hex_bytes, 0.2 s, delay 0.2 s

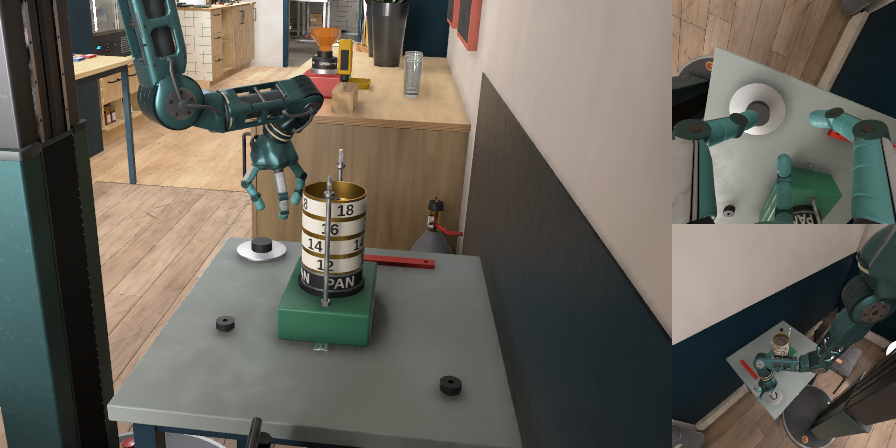R -101 457 1276, 10 99 7, 96 -8 -26, 67, tips 0 -42 149, 36 21 149, -36 21 149. Base. Camera 561, 1 36 93, 100 -4 0

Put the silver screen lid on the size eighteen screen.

7DA7C68DD8177EC8248B4800800800800800800800800800800800800
